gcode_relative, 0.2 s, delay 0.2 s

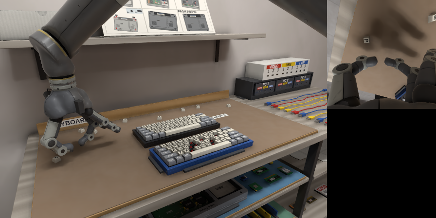R 729 117 52, 3 -4 -100, 5 -100 4, 17, tips 0 -23 158, 30 121 160, 0 18 160, -30 124 157. Base. Camera 203 349 352, 61 -71 -35, -76 -65 -2

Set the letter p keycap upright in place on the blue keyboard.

G91 G1 X10.1 Y10.5 Z-2.5 A0.2 B-0.3 C0.3 S16.7
M100 (index) 0.0 1.0 -0.4
